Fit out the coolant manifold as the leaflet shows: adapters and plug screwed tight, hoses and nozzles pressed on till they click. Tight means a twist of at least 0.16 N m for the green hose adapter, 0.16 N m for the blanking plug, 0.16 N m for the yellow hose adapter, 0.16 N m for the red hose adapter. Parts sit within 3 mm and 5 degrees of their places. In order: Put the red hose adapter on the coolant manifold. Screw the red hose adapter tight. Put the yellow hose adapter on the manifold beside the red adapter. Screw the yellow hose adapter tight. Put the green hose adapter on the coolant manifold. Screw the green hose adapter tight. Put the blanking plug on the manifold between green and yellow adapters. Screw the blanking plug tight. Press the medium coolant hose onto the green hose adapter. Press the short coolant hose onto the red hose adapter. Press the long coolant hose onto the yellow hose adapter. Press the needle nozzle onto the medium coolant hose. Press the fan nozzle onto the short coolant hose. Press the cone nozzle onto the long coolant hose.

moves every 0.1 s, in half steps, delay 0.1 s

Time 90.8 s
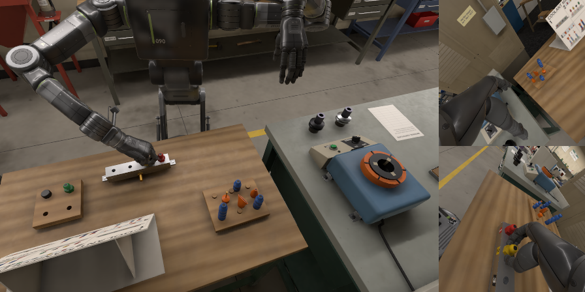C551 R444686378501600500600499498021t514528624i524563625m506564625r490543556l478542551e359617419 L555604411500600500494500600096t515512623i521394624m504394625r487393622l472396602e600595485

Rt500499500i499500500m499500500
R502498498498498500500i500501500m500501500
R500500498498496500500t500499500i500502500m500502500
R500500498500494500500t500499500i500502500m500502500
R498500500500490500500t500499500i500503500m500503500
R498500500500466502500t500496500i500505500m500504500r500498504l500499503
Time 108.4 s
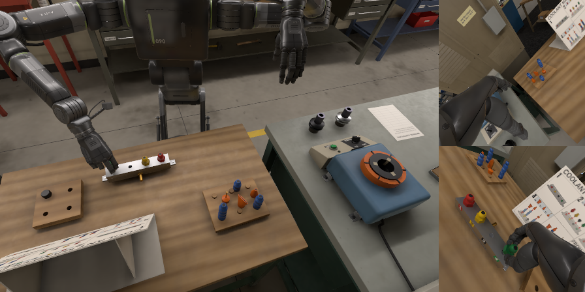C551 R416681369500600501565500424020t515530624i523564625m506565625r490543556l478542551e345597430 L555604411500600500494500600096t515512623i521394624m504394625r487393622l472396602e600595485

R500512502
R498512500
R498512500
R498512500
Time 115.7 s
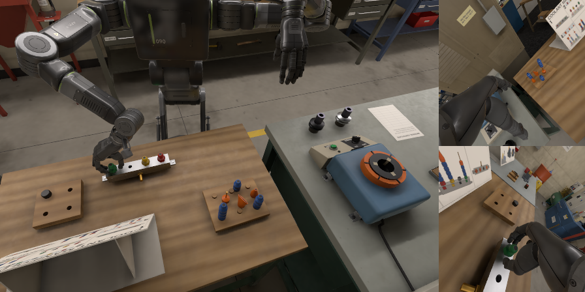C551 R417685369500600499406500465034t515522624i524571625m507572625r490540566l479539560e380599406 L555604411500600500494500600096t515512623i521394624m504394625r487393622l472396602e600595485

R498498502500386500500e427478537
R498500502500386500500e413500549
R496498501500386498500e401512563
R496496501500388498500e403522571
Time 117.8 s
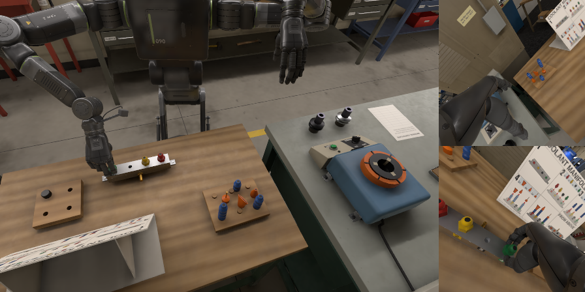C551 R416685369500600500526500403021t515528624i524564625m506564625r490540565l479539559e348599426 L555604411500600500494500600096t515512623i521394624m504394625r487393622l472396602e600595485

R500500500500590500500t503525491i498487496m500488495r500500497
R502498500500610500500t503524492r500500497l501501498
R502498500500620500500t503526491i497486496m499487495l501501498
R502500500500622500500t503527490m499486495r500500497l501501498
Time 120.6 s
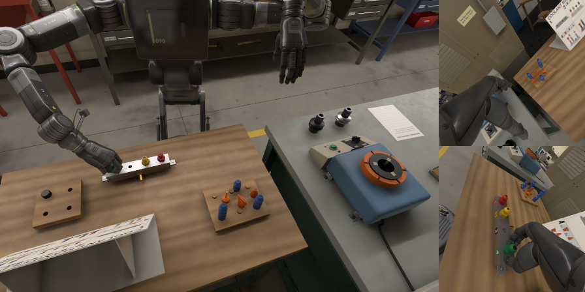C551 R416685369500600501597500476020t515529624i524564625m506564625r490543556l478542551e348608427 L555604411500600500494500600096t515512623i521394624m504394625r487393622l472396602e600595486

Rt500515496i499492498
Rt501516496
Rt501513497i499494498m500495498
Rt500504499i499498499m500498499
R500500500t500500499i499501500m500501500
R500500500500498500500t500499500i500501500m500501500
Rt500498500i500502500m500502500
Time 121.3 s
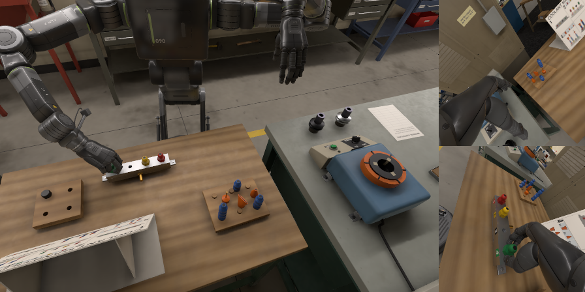C551 R416685369500600500597500475023t515527624i524565625m506565625r490543556l478542550e347607427 L555604411500600500494500600096t515512623i521394624m504394625r487393622l472396602e600595485

R500498500500492500500t500498500i500502500m500503500
R500500500500482500500t500496500i500505500m500505500r500499501l500499501
R500500500500448500500m500505500r500499502l500499503
R500500500502412500500r500498506l501497504
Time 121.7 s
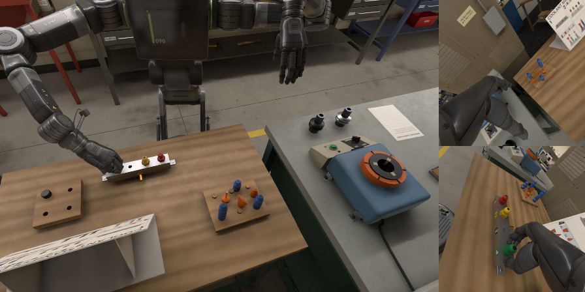C551 R416685368500600500598500481028t515525624i524568625m506568625r490543556l478542551e348608427 L555604411500600500494500600096t515512623i521394624m504394625r487393622l472396602e600595485

R502498500502390500500r500499504l501499505
R502498500500386500500r501497504
R502498500500386500500m501500500r501498503l501500502
R500498500500384500500r500499503l500500502
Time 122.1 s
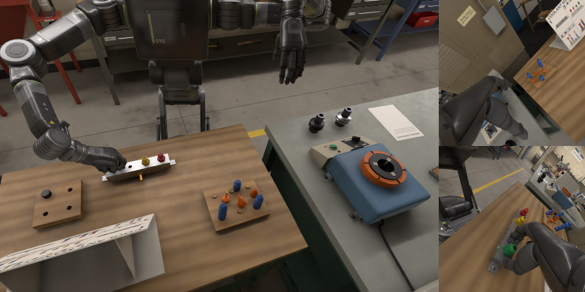C551 R416685368500600500589500545034t515522624i524571625m506571625r490540561l478540556e360612417 L555604411500600500494500600096t515512623i521394624m504394625r487393622l472396602e600595485

R500498502500384502500l500500502
R500498502500386502500l500500502
R500498502500384502500r500501502
R498496500500384502500l501500501
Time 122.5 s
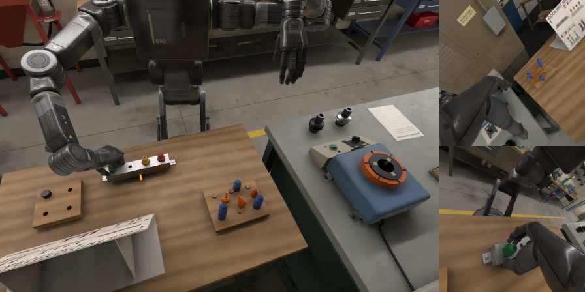C551 R417685368501600500533500594034t515522624i524571625m507571625r490539564l478539558e379613407 L555604411500600500494500600096t515512623i521394624m504394625r487393622l472396602e600595485

R498498500498384502500
R496498503498386502500
R498498502498386502500
R496498503498386502500e501462496
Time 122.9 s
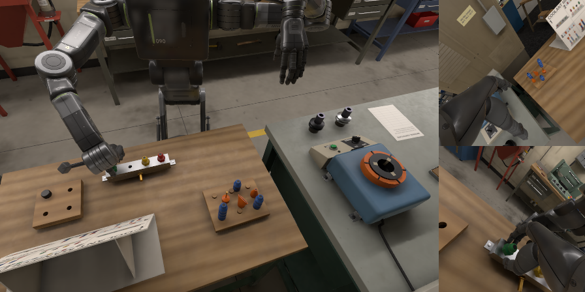C551 R417685368501600500456500590034t515522624i524571625m507571625r490540566l479539559e388611404 L555604411500600500494500600096t515512623i521394624m504394625r487393622l472396602e600595485

R498498502498384500500
R498498502500386500500
R498498502500386500500
R496498503500386502500
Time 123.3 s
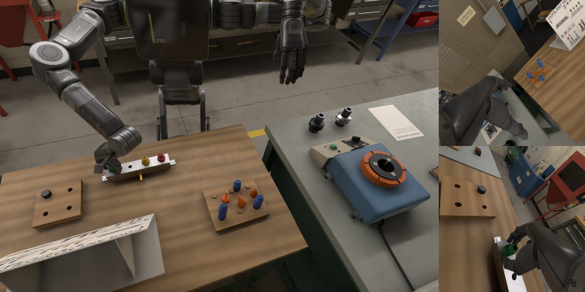C551 R417685368501600500406501534034t515522624i524571625m507571625r490540566l479539559e387603404 L555604411500600500494500600096t515512623i521394624m504394625r487393622l472396602e600594485

R496498503500386500500
R496498503500388500500
R496498503500388500500
R498498502500386500500e423484537
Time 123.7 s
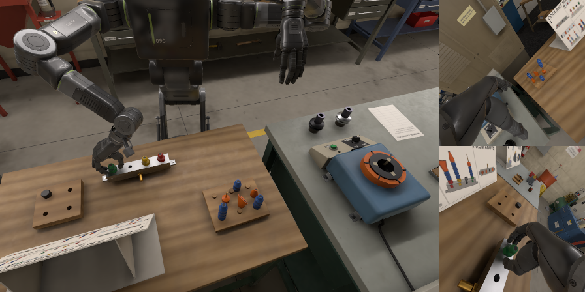C551 R417685369500600500409500458034t515522624i524571625m507571625r490540566l479539559e378597406 L555604411500600500494500600096t515512623i521394624m504394625r487393622l472396602e600594485

R498498502500388498500
R496500503500386498500e401512561 Le502502498
R496498501500386498500e399526572
R494500501500390498500e407534575
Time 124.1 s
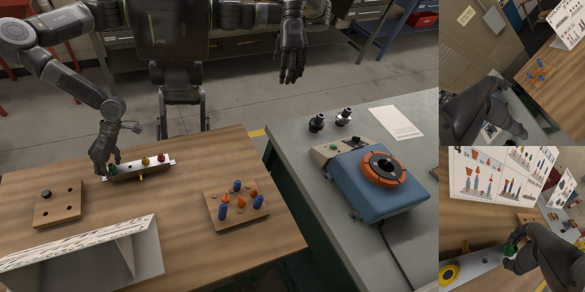C551 R417685369500600501464501407034t515522624i524571625m507571625r490540566l479539559e363594414 L555604411500600500494500600096t515512623i521394624m504394625r487393622l472396602e600595485

R495496497498410498500e433524560
R495498497498434498500
R497498496498466498500
hold
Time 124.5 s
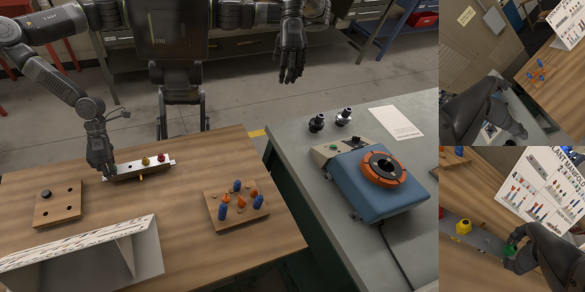C551 R416685369499600500526500404034t515522624i524571625m507571625r490540566l479539559e349599425 L555604411500600500494500600096t515512623i521394624m504394625r487393622l472396602e600595485

hold
hold
hold
R498498500t500505500i500496500m500495500
R498498500502502500500t500509500
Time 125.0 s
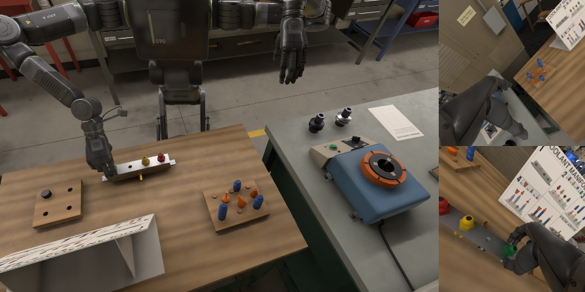C551 R416685369500600500532500405034t515522624i524571625m507571625r490540566l479539559e348598426 L555604411500600500494500600096t515512623i521394624m504394625r487393622l472396602e600595485

Rt500504500i500495500
R498498500502502500500t500499500i500495500m500495500
R500498500500506500500i500495500
R500498500500512500500t501508498i499497499m499497499
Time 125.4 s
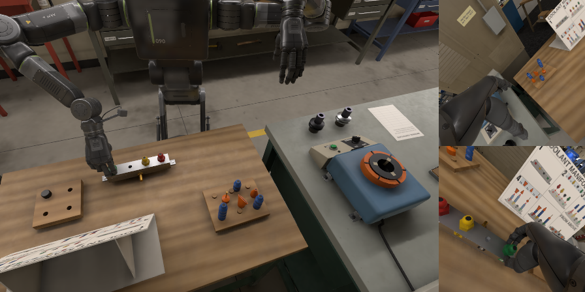C551 R416685369500600501531501405025t515526624i524566625m507566625r490540566l479539559e348598426 L555604411500600500494500600096t515512623i521394624m504394625r487393622l472396602e600595485

R500500502500526500500t503525492i498490496m499491495r500501498l500500498
R498500502500544500500t505539484i497483493m499484492r500500497
R500498502500574500500t505539483i497481493m499483492l501500497
R500498500500602500500t505539482i497480493m499482492r500500497
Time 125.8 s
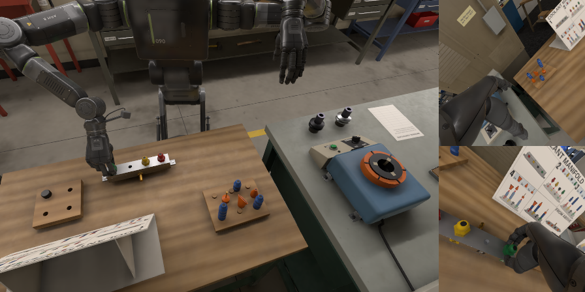C551 R416685369500600501514501401020t515529624i524564625m506564624r490541564l479540558e349600425 L555604411500600500494500600096t515512623i521394624m504394625r487393622l472396602e600595485

R502498498500616500500t505537483i497481493r500500497l501501498
R502498498500620502500t504533486i498482494m500484493l500500498
R502500498500620502500t504530488i498485495m501486494r500500497l500500498
R500500498500622502500t503527490i498487496m501488495l500500498
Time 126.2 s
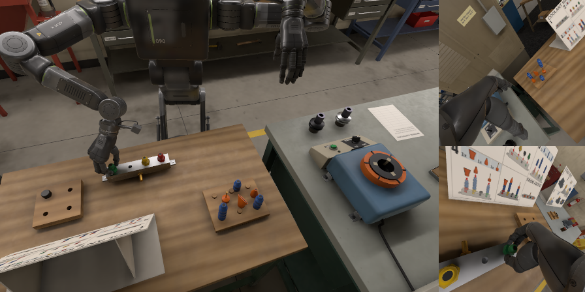C551 R417685369501600500445501417019t514529624i523564625m505563625r490540561l479540555e361607416 L555604411500600500494500600096t515512623i521394624m504394625r487393622l472396602e600595485

R500500500502620502500t503523492i498489496m500490496r500501497l500501498e579526462
R500500500502622502500t504520494i498491497m500491497l500501498e583498462
R500500500502620502500t503518494m500492496l500501498e585470461
R500500500500620500500t503517495i498491497m500491496r499501499e574464469
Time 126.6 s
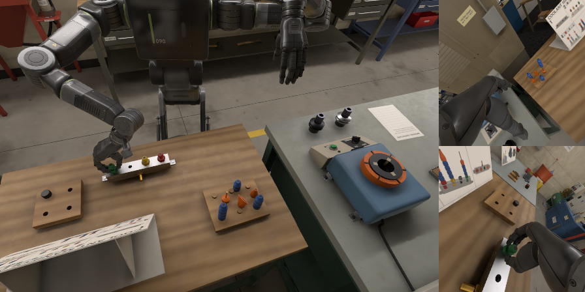C551 R417685369500600500401501483020t513529624i524564625m506564625r490541558l479541553e377611408 L555604411500600500494500600096t515512623i521394624m504394625r487393622l472396602e600595485

R500500498500620500500r499501499l500501499e559480480
R500498498500620500500t503522493i498488496m499488496
R500498498500620500500t504524492i498487496m499487495r500501499
R500500498500620498500t504525491i498486495m499486494
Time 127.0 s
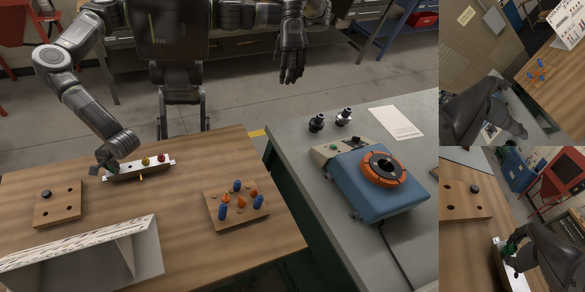C551 R417685368500600500420500561020t514530624i524565625m506565625r490542557l478542551e389607404 L555604411500600500494500600096t515512623i521394624m504394625r487393622l472396602e600595485

R500500498500620498500t504524491r500501499
R498500500500618498500
R498500500500620500500
R498500500500620500500e429506526
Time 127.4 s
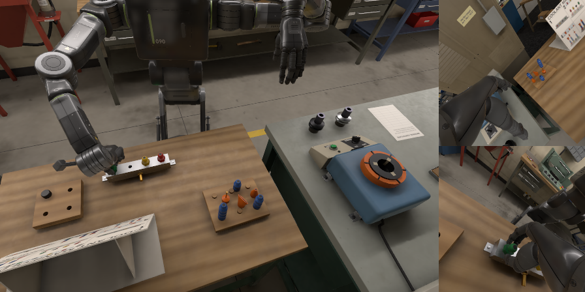C551 R417685368500600500489500599020t515530624i524565625m505565625r490543556l478542551e387613405 L555604411500600500494500600096t515512623i521394624m504394625r487393622l472396602e600595485

R498500500500620500500
R498498500498620498500
R498500500498620498500t501524491m500488495
R498500500500622500500
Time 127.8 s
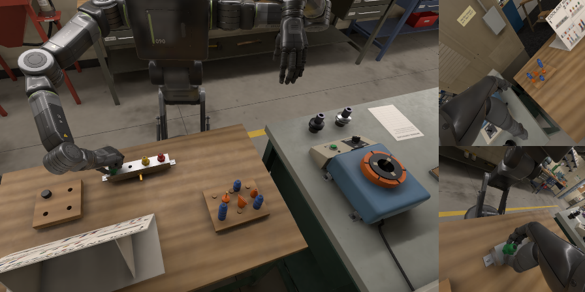C551 R416685368500600500564500577020t516530624i524565625m505564624r490543556l478542551e371614411 L555604411500600500494500600096t515512623i521394624m504394625r487393622l472396602e600595485

R498500500500622500500
R498498500500616500500
R500498500500594498500t500525491
R500498500500568498500
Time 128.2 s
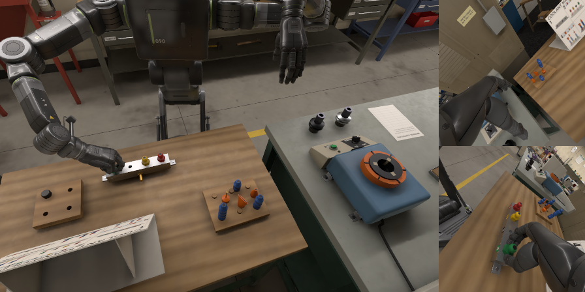C551 R416685368499600501600501506020t516529624i524565625m506564624r490543556l478542551e352612423 L555604411500600500494500600096t515512623i521394624m504394625r487393622l472396602e600595485

R500498498498536498500
R500498498498514498500
hold
hold
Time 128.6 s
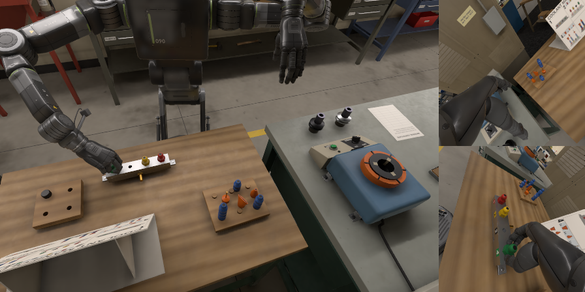C551 R416685369500600500597500475020t514529624i524564625m506564625r490543556l478542551e347609428 L555604411500600500494500600096t515512623i521394624m504394625r487393622l472396602e600595485

R502498498t501519494i498490497m500491497
R502498498500498500500t500506498i499497499m500497499
Rt500499500i500501500m500501500
R502500498500496500500t500499500
R500500498500492500500t500499500i500502500m500502500
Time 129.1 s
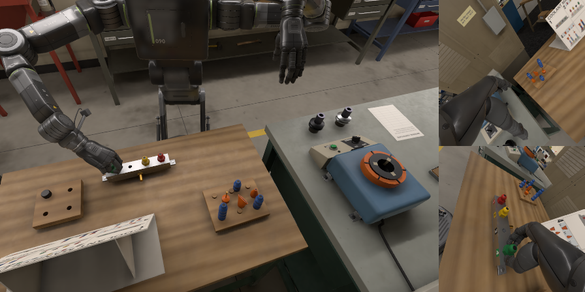C551 R416685369500600500597500475022t514527624i524565625m506564625r490543556l478542551e347609428 L555604411500600500494500600096t515512623i521394624m504394625r487393622l472396602e600595485

R500500500500480500500t500499500i500503500m500503500
R500500500500446500500t500496500i500505500m500505500r500499501l500499501
R500500500500412500500t500496500r500497503l500500503
R502500498500390500500m500503500r500498506l500499504
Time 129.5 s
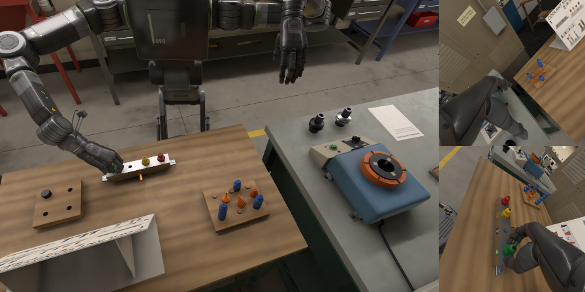C551 R416685368500600500600500491028t515525624i524568625m506568625r490542556l478542551e349611426 L555604411500600500494500600096t515512623i521394624m504394625r487393622l472396602e600595485

R502498500500386500500l501497504
R502498500500384500500r500500503l501498505
R500498502500384502500m501501500r500500502l500500503
R500498502500382502500r500500502l500500503
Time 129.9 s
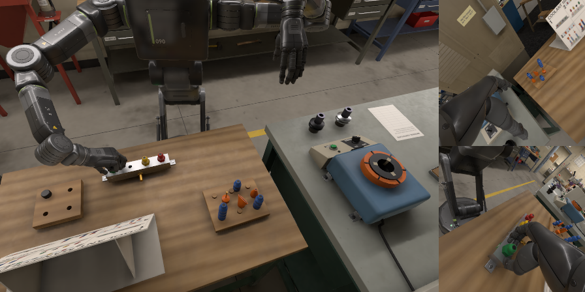C551 R416685368501600500579500561034t514522624i524571625m506571625r490540562l479539556e365615414 L555604411500600500494500600096t515512623i521394624m504394625r487393622l472396602e600595485

R498498502500384502500r500500502
R498498502500384502500r500500502
R498498502500384502500r500500502
R498498502498384502500r500500502
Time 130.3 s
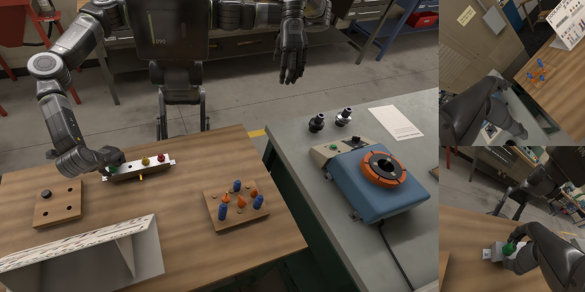C551 R417685368501600500513500599034t514522624i524571625m507571625r490540564l478539559e383614406 L555604411500600500494500600096t515512623i521394624m504394625r487393622l472396602e600595485

R496496501498384502500
R496498503498386502500e513462492
R498498502500386502500e509450492
R498498502500386500500
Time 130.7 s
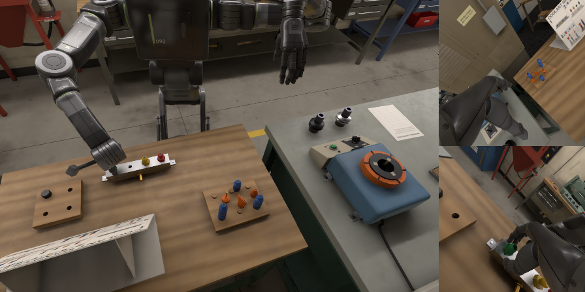C551 R417685368501600500439500579034t514522624i524571625m507571625r490540566l478539559e389610404 L555604411500600500494500600096t515512623i521394624m504394625r487393622l472396602e600595485

R498498502500386500500
R496498503500386500500
R496498503500386500500
R496498503500386500500
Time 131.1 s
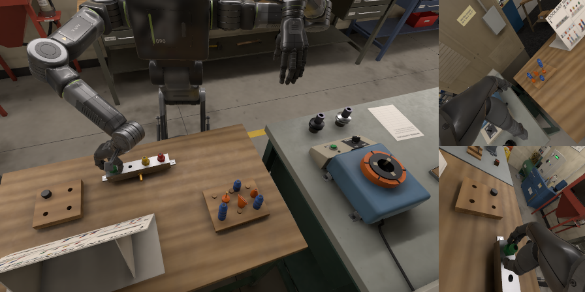C551 R417685368500600500401500513034t514522624i524571625m507571625r490540566l478539559e386601404 L555604411500600500494500600096t515512623i521394624m504394625r487393622l472396602e600595485

R496498503500386498500
R498498502500386498500e432474530
R498498502500386498500e418488540
R498500502500386498500e405504553
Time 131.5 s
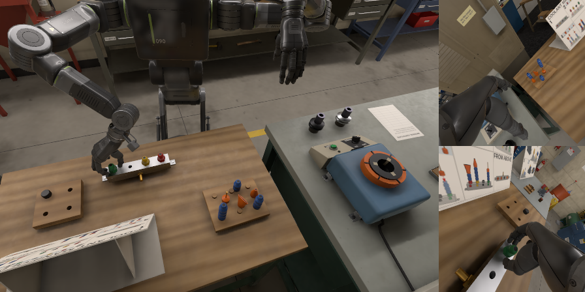C551 R417685368500600501421501439034t514522624i524571625m507571625r490540566l478539559e375595408 L555604411500600500494500600096t515512623i521394624m504394625r487393622l472396602e600595485

R496498501498388498500e403514561
R496498501498386498500e401520572
R496500501498390498500e414516569
R494498499498410498500e440516555
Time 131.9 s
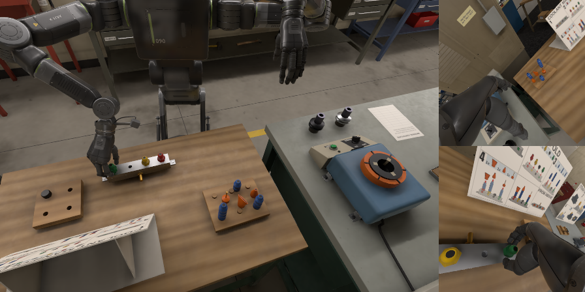C551 R417685369500600501486501401034t514522624i524571625m507571625r490540566l478539559e357596418 L555604411500600500494500600096t515512623i521394624m504394625r487393622l472396602e600595485

R495496497498436498500e460512539
R497498496500466498500
hold
hold
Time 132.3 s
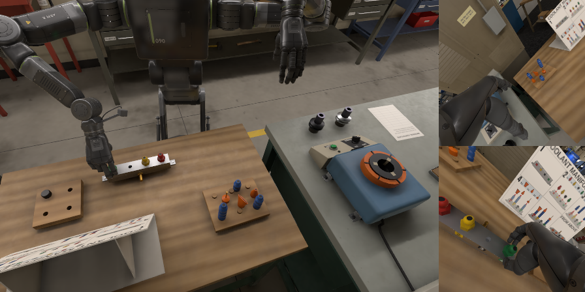C551 R416685369500600500533500406034t514522624i524571625m507571625r490540566l478539559e348598426 L555604411500600500494500600096t515512623i521394624m504394625r487393622l472396602e600595485

R498498500500500500500
hold
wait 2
R498500500t501505500i500496500m500495500
R496500503500502500500i500491500m500491500
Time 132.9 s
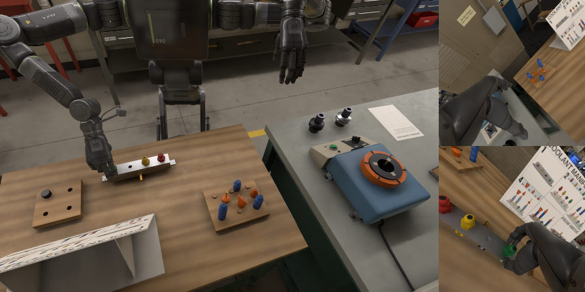C551 R416685369500600500534500406034t514522624i524571625m507571625r490540566l478539559e348598426 L555604411500600500494500600096t515512623i521394624m504394625r487393622l472396602e600595485

Ri500497500m500496500
R498500502500504498500t500504500i500496500m500496500
R498500502500506500500t500504500i500501500m499500500
R500500502500512500500t501514496i499492498m499493497r500500499l501500499
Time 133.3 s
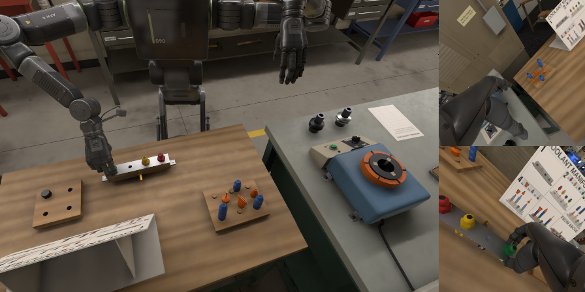C551 R416685369500600500533500406025t515526624i524566625m507565625r490540566l478539559e348599427 L555604411500600500494500600096t515512623i521394624m504394625r487393622l472396602e600595485

R500500502500526500500t503529489i497485495m499485494r500500497l501500497
R500500500500544500500t505537482i497479492m499480490
R500498500500574500500t505535484i497481493m499482492r500500497
R502498500500600500500t505534485i497480493m500482492r500500497l501501498
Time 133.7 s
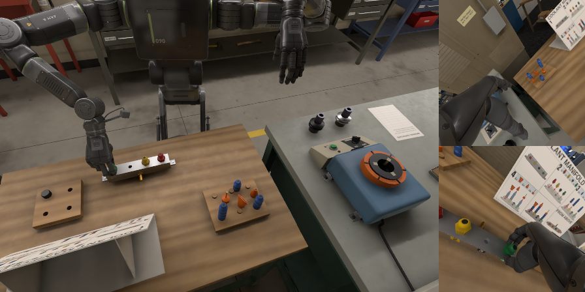C551 R416685369500600500517500401019t515530624i524565625m506563624r490540564l479539557e349601426 L555604411500600500494500600096t515512623i521394624m504394625r487393622l472396602e600595485

R502498500500618500500t504532486i496481493m500484493l501501498
R504498499500622502500t504529488i497483494m500485494r500500497l500501498e583528437
R504498499502622502500t503526490i498486496m499487495r500500497l500500498
R502498498502622502500t503523492i498487497m500489496l500500498
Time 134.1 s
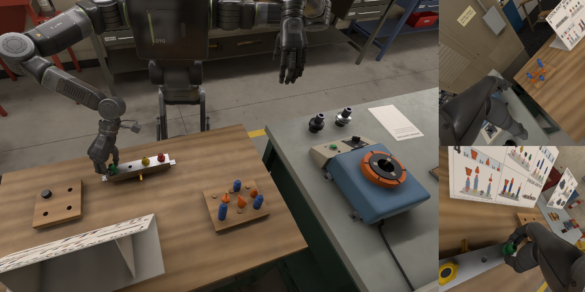C551 R416685369501600500447500415019t515530624i523564625m505563625r490540561l479540554e360607416 L555604411500600500494500600096t515512623i521394624m504394625r487393622l472396602e600595485

R502500498502622500500t503520493i498488496m500490496r500501497l500501498
R502500500500620500500t502518494i498489496m500491496l500501498e581504462
R502500500500620500500t502516495i499491497m500492497e581470462
R500500498502622502500i498490497r500501499l500501499e577452467
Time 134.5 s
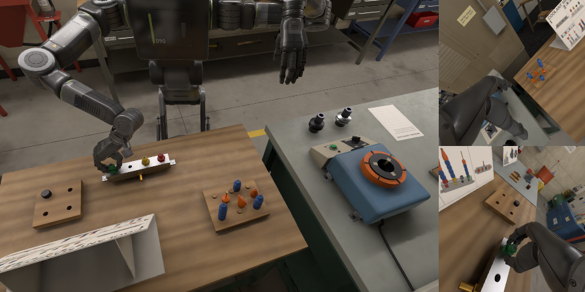C551 R417685369501600500402501481020t515529624i524565625m506563625r490541557l479541552e376613408 L555604411500600500494500600096t515512623i521394624m504394625r487393622l472396602e600595485

R499498496502624500500t502519494i498489496m500491496e563476477
R499498496500622500500t502520494i498488497r499502499
R499498496500622498500t502521493i498487496m500490496
R500498498500620498500t503523492i498486496m500489495
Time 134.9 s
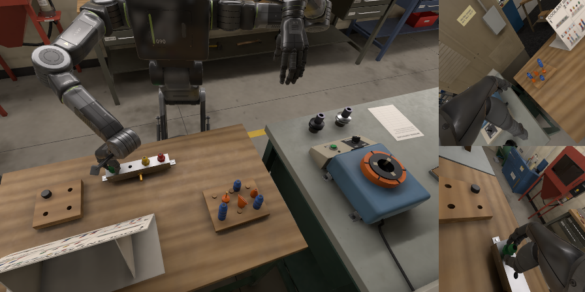C551 R417685369500600500419500559020t515529624i524565625m506563625r490542556l478542551e388608404 L555604411500600500494500600096t515512623i521394624m504394625r487393622l472396602e600595485

R498498498500620498500t503522492
R498500498500622500500
R496500499500622500500t502521493i498487496m500490496
R496498499500620500500
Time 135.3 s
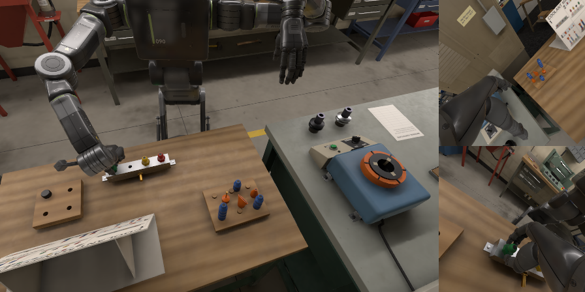C551 R417686368500600500488500599019t515530624i524565625m506563625r490543556l478542551e387614405 L555604411500600500494500600096t515512623i521394624m504394625r487393622l472396602e600595485

R496500499498620498500
R496500501498622498500
R494498501498620498500t501517495i498488497m500492497
R494500501500622500500t501519494i497488496m500491496
